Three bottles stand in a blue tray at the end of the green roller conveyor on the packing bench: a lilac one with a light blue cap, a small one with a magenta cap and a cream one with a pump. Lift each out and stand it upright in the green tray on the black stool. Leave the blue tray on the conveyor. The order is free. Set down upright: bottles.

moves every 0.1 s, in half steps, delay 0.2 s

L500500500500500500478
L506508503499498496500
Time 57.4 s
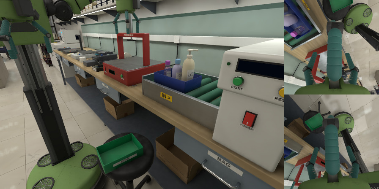C525 R416516357500600500421500439102e349464340 L483507434500600500421500439102e457445499

L515522509498496489500
L531542518495492481500
L548562525493490472500
L564576527490486466500
L578582528488486461500
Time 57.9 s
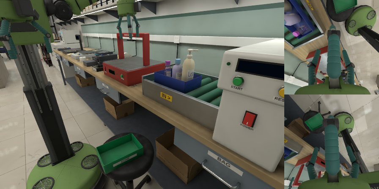C525 R416516357500600500421500439102e349464340 L486511436507600498423504437080e457448501

L589580524488486463500
L600574519490488464500
L595562513493490470500
L582546508496492477500
L568534504496494485500
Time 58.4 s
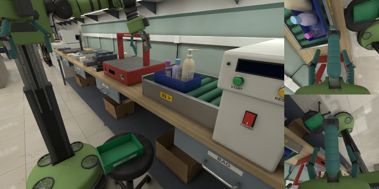C525 R416516357500600500421500439102e348464340 L504528441533594492432518429080e457462509

L560526506496494487500
L566528507496494487500
L581528504496494485500
L588528497496496487500
L579522491498498489500
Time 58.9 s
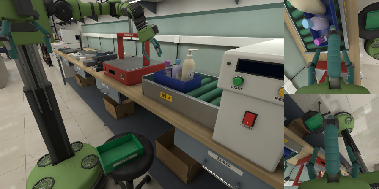C525 R416516357500600500421500439102e348464340 L519535442544590491438523425080e459472508

L559516490497498493500
L534506494
L513500498498500498500
L502498500
hold
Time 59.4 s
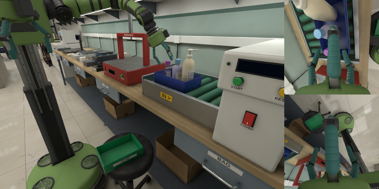C525 R416516357500600500421500439102e349464340 L532540441549587491441525423080e464462496

hold
L509516497
L516532499
L527550497
L534562494
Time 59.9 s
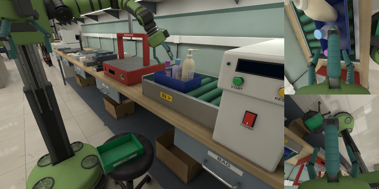C525 R416516357500600500421500439102e349464340 L533541441549587490441525424080e464462496

L534564494
L532556493
L525544494
L519532497
L511520498
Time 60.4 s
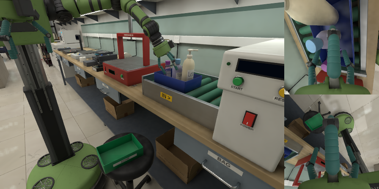C525 R416516357500600500421500439102e349464340 L540554440549587491441525423080e468465483

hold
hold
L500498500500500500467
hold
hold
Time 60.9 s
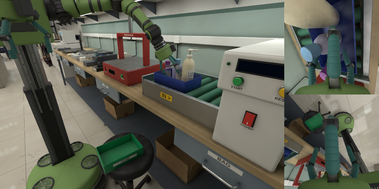C525 R416516357500600500421500439102e349464340 L541556439549587490441525423080e469467481

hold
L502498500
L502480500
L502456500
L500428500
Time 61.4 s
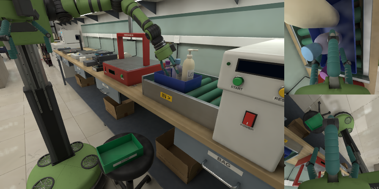C525 R416516357500600500421500439102e349464340 L541556440549587491441525424060e469467481

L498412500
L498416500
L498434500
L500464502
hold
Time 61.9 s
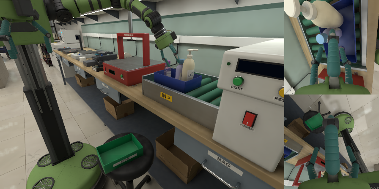C525 R416516357500600500421500439102e349464340 L541539439549587490441525423061e466461488

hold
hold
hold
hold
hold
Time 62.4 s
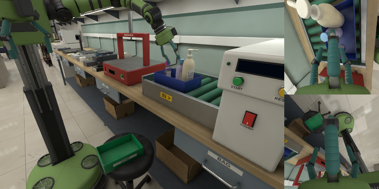C525 R416516357500600500421500439102e349464340 L542538440549587491441525424059e466460488

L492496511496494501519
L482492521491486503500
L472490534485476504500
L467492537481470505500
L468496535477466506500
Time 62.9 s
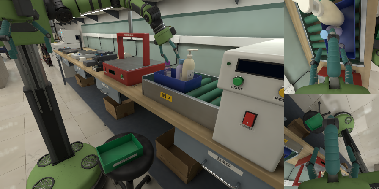C525 R416516357500600500421500439102e349464340 L540537442549587490444522420066e465461491

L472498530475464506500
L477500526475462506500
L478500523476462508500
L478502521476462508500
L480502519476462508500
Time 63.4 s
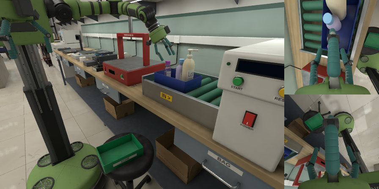C525 R416516357500600500421500439102e349464340 L534535449548587487467505406066e461471506

L482504519477462506500
L484504520477462506500
L484504520477464506500
L485504516479466506500
L489502514483472505500
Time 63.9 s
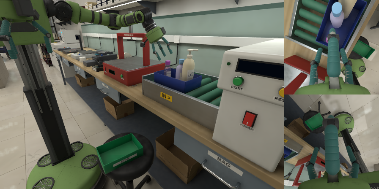C525 R416516357500600500421500439102e349464340 L530536453547587485494486401066e455491512

L492502509487478504500
hold
L498502502
L500500500498498500500
hold
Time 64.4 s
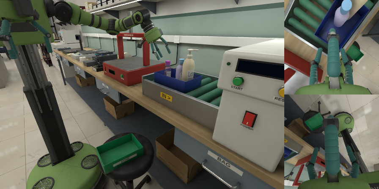C525 R416516357500600500421500439102e349464340 L528537455547587484512476404066e452498513

hold
L509516495
L520536491
L535560488e521478483
L543574485e525482474
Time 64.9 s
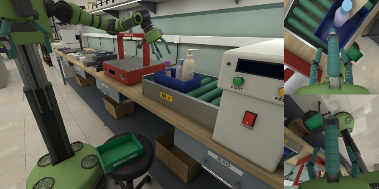C525 R416516357500600500421500439102e349464340 L528538455547587483512475404066e452499513

L545576488e522502467
L541570489
L530556489
L522544490
L514526492
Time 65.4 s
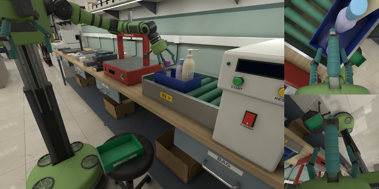C525 R416516357500600500421500439102e349464340 L537553452547587484513475404066e456498507

hold
hold
L500500500500500500467
hold
hold
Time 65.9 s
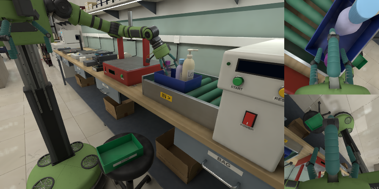C525 R416516357500600500421500439102e349464340 L539557451547587483512475404066e457503503

hold
L500496500
L500478500
L500454500
L500426500
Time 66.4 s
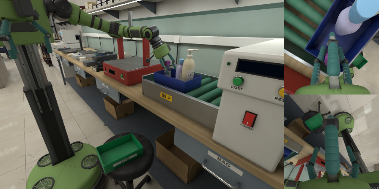C525 R416516357500600500421500439102e349464340 L539557451547587484513475404045e457503503

L498414502
L500416500
L500434500
L500460500
hold
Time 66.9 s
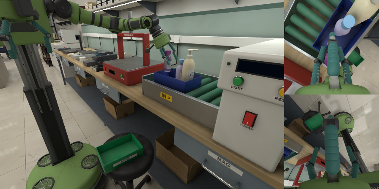C525 R416516357500600500421500439102e349464340 L539542451547587484513475404045e458496505

hold
hold
hold
L482496487500502500500
L460492473500506500500
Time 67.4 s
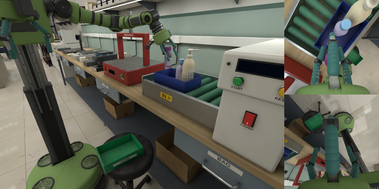C525 R416516357500600500421500439102e349464340 L539538451547587483512475404045e459493505

L431486451500510500500
L409486439500512500500
L393492429500514500500
L389504426500514500500
L389520426500516500500e495510503
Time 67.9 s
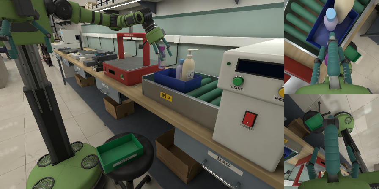C525 R416516357500600500421500439102e349464340 L527536443546587481507475403045e457492508

L393534429500516502500
L398552432500516502500
L404566435500516502500
L413582440500514500500
L420594445500514500500
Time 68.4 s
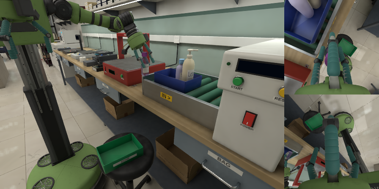C525 R416516357500600500421500439102e349464340 L504543428544587476496476403045e457495508

L431604453498514500500
L438612459498514502500
L445616464500512502500
L447620466500512500500
L449620467500512500500
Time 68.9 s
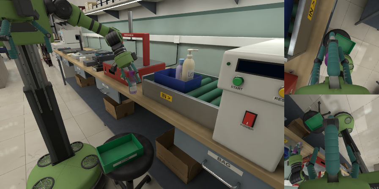C525 R416516357500600500421500439102e349464340 L488564417541587472486475404045e453511503

L451622469500510500500
L451620469500510500500
L451620469500510500500
L451620469500512500500
L451620469500512500500e459550458
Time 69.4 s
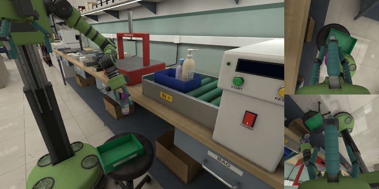C525 R416516357500600500421500439102e349464340 L477590410539587469479475405045e443527497

L453620469500512500500
L455620470500510500500
L460618475500508500500
L465614480500506500500
L480610488500504500500
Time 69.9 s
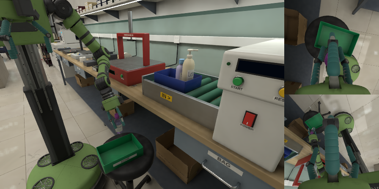C525 R416516357500600500421500439102e349464340 L467617404536587465471475408045e434539487

L491606494
L498592502
L502574502
L502554502
L502538502500500500500
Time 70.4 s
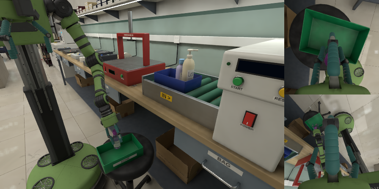C525 R416516357500600500421500439102e349464340 L463639401535587464468475408045e425546474

hold
L502508502
hold
hold
hold
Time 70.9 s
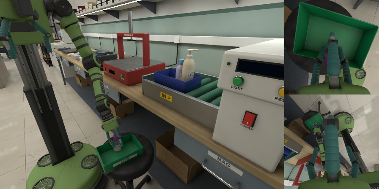C525 R416516357500600500421500439102e349464340 L463645401535586464468475409045e423547467

L500506502500500502520
hold
hold
L502500500
L497488506
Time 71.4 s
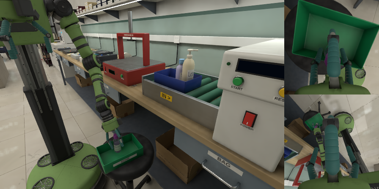C525 R416516357500600500421500439102e349464340 L463646401535587464468475409066e423547467

L489470514
L477442524e506492582
L465416537e507484609
L462394542500500498500e512474616
L466380545502500498500
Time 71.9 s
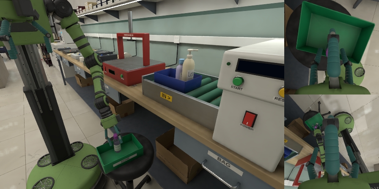C525 R416516357500600500421500439102e349464340 L461640404535587464468475409065e423546473

L483374542504502499514
L502372535507502497500
L528374527509504495500
L552380517511506496500
L571386510513506494500e575442511
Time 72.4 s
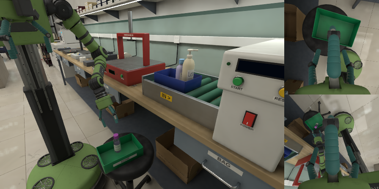C525 R416516357500600500421500439102e349464340 L457614413536587466467478408080e428539495

L582390504515508495500
L586392505515508495500
L588394505515508495500
L590394508515510495500
L591398512516512493500
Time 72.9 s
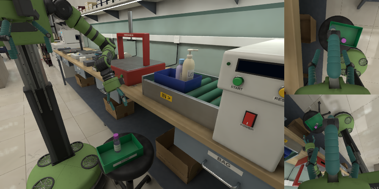C525 R416516357500600500421500439102e349464340 L472590415538588473462488408079e442527499

L594400518516516493500
L595406525516520493500
L598408531513524494500
L599414538513528494500
L602418546513532494500
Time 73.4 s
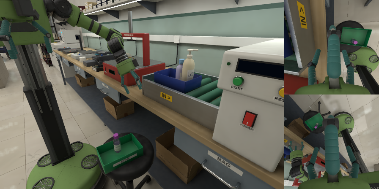C525 R416516357500600500421500439102e349464340 L492568418540589479451501413079e454513498

L601426552513538494500
L600430558513540494500
L597438562511544494500
L595442563511544494500
L592448565511546494500
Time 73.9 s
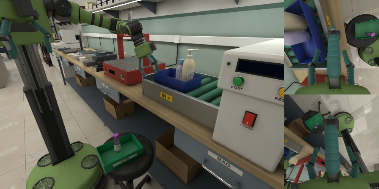C525 R416516357500600500421500439102e348464340 L514551428538590477430511429079e459497502

L590450564511544494500
L588452564511544494500
L578460556509538495500
L561470543507530495500
L540482527507520497500
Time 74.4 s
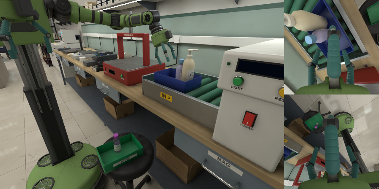C525 R416516357500600500421500439102e348464340 L534540442533590472412519456079e461491502

L518490513
L505496505502504498500
hold
hold
hold
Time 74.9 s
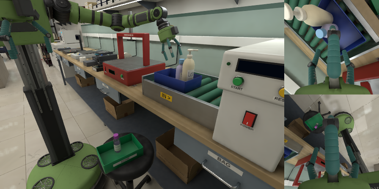C525 R416516357500600500421500439102e349464340 L541537446531591471408521468079e463492498

L505516495
L510532488
L518556481
L524566478
L524568478
